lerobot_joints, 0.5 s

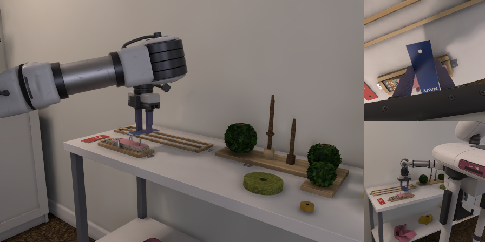R joints 41 101 -91 98 -79 88 64, 757 73 849, -1 0 -100, -14 -99 1, 41. Torso joints 539. Base. Camera 46 -623 1105, 78 59 -23, 61 -80 0
{"j1.pos": 41.0, "j2.pos": 100.5, "j3.pos": -91.5, "j4.pos": 97.7, "j5.pos": -79.3, "j6.pos": 87.7, "j7.pos": 64.2, "grip.pos": 37, "t1.pos": 539.1, "forward.pos": 0.0, "left.pos": 0.0, "turn_left.pos": 0.0}

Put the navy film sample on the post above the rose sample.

{"j1.pos": 41.4, "j2.pos": 104.3, "j3.pos": -93.3, "j4.pos": 103.7, "j5.pos": -76.1, "j6.pos": 83.8, "j7.pos": 130.2, "grip.pos": 28, "t1.pos": 538.5, "forward.pos": -0.1, "left.pos": 0.1, "turn_left.pos": 0.0}
